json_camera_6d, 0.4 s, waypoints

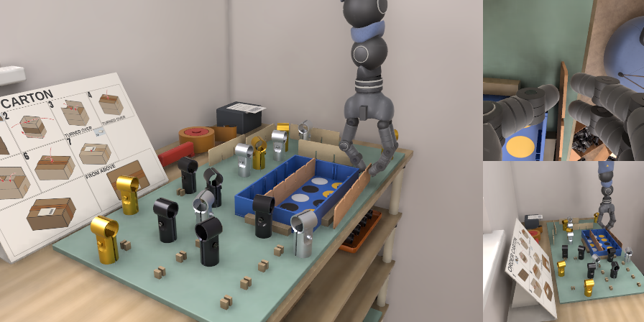R 302 9 1049, 9 94 33, 86 10 -50, 9, tips 0 -16 176, 15 16 178, -15 16 178. Base. Camera 470, -1 -93 -38
{"arm": {"position": [0.302, 0.009, 1.049], "rotation": [0.501, -0.331, 0.800, 0.861, 0.098, -0.498], "gripper": 0.009, "thumb": [0.000, -0.016, 0.176], "index": [0.015, 0.016, 0.178], "middle": [-0.015, 0.016, 0.178]}, "base": [0.000, 0.000, 0.000]}

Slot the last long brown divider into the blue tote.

{"arm": {"position": [0.303, 0.011, 1.049], "rotation": [0.500, -0.332, 0.800, 0.862, 0.101, -0.497], "gripper": 0.000, "thumb": [0.000, -0.008, 0.176], "index": [0.015, 0.008, 0.178], "middle": [-0.015, 0.009, 0.178]}, "base": [0.000, 0.000, 0.000]}
